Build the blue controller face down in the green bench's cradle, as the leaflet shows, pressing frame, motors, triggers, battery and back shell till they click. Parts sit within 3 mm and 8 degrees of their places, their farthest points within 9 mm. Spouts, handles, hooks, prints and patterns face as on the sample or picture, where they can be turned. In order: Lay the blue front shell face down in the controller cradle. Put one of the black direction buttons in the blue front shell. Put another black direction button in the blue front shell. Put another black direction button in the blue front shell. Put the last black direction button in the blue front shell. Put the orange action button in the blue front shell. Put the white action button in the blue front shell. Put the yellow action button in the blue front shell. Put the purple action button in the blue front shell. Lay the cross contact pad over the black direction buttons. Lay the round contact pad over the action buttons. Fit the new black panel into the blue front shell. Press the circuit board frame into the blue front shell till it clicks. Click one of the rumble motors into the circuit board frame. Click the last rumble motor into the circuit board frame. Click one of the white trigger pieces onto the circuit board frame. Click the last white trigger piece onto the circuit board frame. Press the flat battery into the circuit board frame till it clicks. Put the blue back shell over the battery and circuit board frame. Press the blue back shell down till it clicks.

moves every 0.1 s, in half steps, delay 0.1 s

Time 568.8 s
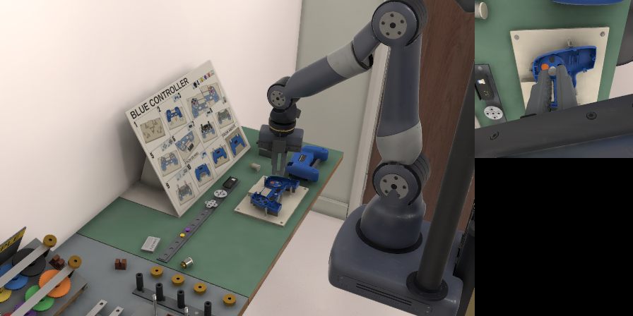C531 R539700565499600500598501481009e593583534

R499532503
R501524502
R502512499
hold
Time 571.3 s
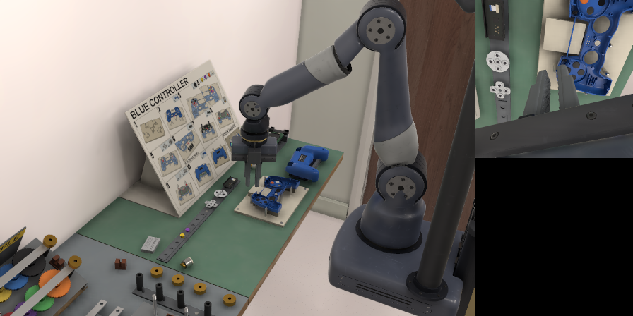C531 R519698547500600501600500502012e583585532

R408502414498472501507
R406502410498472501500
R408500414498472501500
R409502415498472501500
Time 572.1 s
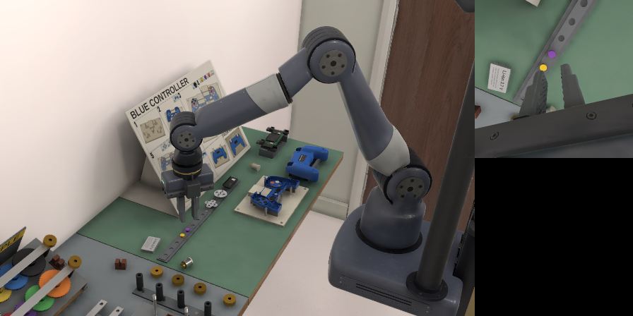C531 R482701512501600500591499541020e555599520

R489522488
R497512499499498503500
hold
hold
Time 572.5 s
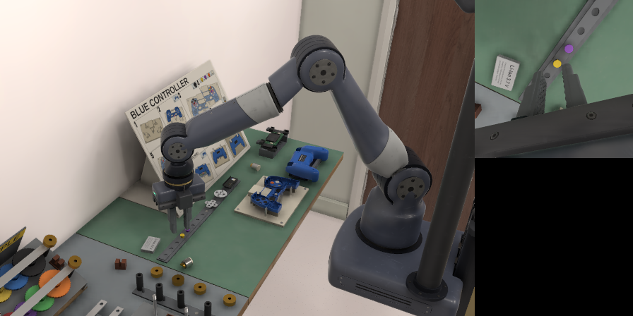C531 R479705509500600500590500544023e550603518

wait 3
R508512502500500500493
R514526504
R509528504
R504520503
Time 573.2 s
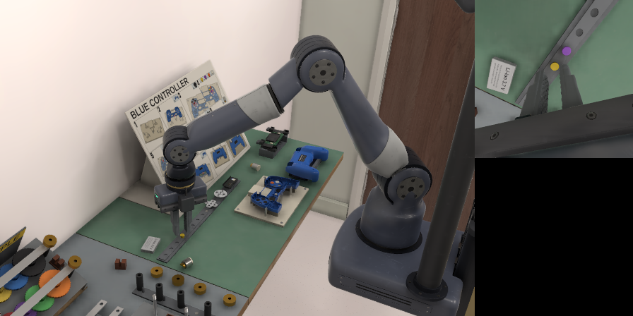C531 R480707509500600500590500544016e550603518

R503512501
R503504501
hold
R501498502500500500492
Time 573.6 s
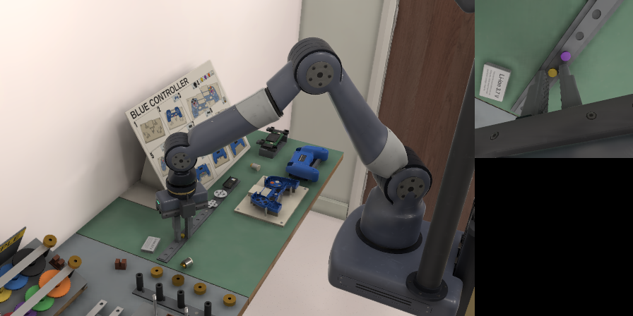C531 R480711509500600500590500544016e549604518

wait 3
R503498501500500500497
hold
hold
R503488501
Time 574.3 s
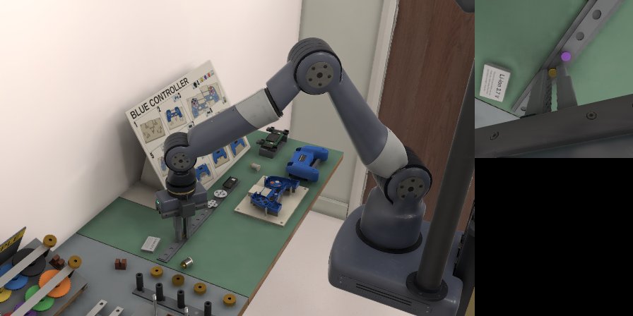C531 R480711509500600500590500544009e549604518

R504476503
R508456507498498501500
R516444516498492501500
R543446540500478500500
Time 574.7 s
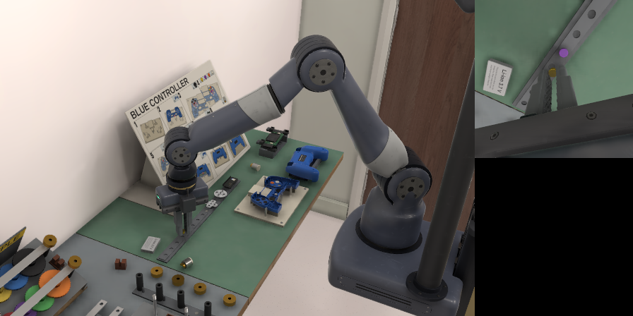C531 R481706510500600500589500545009e551602518

R572458563500464500500
R589476578500458500500
R595492584500454500500
R593500585500452500500
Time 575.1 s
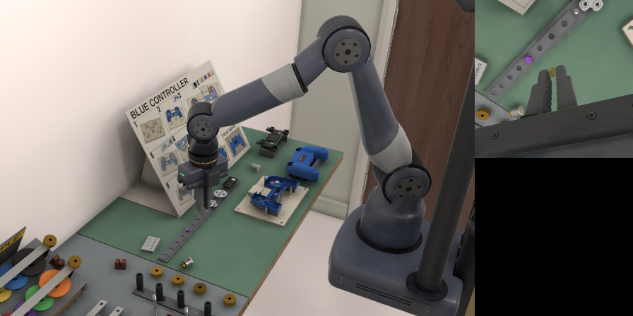C531 R494697522500600500576500565009e565592524

R596500586500452500500
R595500584500452500500
R594500587501452497500
R591500585501452497500
